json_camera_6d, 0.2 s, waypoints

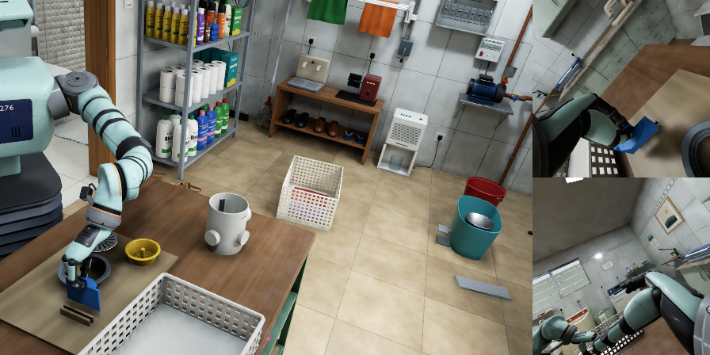R -631 28 693, 90 1 43, 42 20 -89, 81, tips 13 -10 103, 18 89 104, 3 90 105. L -359 196 849, -16 87 47, 35 -39 85, 0, tips 13 -32 104, 17 -44 105, 4 -44 105. Base. Camera 726, 16 -87 -47
{"right": {"position": [-0.631, 0.028, 0.693], "rotation": [0.094, -0.979, -0.181, 0.416, 0.204, -0.886], "gripper": 0.081, "thumb": [0.013, -0.010, 0.103], "index": [0.018, 0.089, 0.104], "middle": [0.003, 0.090, 0.105]}, "left": {"position": [-0.359, 0.196, 0.849], "rotation": [-0.924, -0.297, 0.241, 0.348, -0.394, 0.851], "gripper": 0.000, "thumb": [0.013, -0.032, 0.104], "index": [0.017, -0.044, 0.105], "middle": [0.004, -0.044, 0.105]}, "base": [0.000, 0.000, 0.000]}

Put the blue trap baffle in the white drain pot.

{"right": {"position": [-0.631, 0.028, 0.693], "rotation": [0.095, -0.979, -0.179, 0.416, 0.202, -0.886], "gripper": 0.081, "thumb": [0.013, -0.010, 0.103], "index": [0.018, 0.089, 0.104], "middle": [0.003, 0.090, 0.105]}, "left": {"position": [-0.330, 0.163, 0.864], "rotation": [-0.921, -0.301, 0.248, 0.356, -0.392, 0.848], "gripper": 0.000, "thumb": [0.014, -0.045, 0.099], "index": [0.016, -0.034, 0.101], "middle": [0.004, -0.040, 0.103]}, "base": [0.000, 0.000, 0.000]}
